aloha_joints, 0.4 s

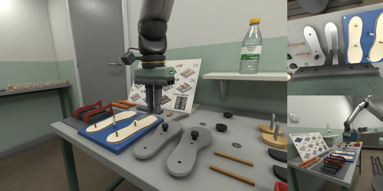R joints 4 40 37 108 -34 44 56, 492 201 96, 0 -1 -100, 7 100 -1, 15. Torso joints 510. Base. Camera 171 -1 222, 78 58 -22, 59 -81 -3
[0.078, 0.693, 0.649, 1.883, -0.593, 0.771, 0.976, 0.13, 0.510, 0.000, 0.000, 0.000]

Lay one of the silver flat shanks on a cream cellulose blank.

[-0.125, 0.836, 0.627, 1.730, -0.653, 0.794, 1.074, 0.00, 0.510, 0.000, 0.000, 0.000]
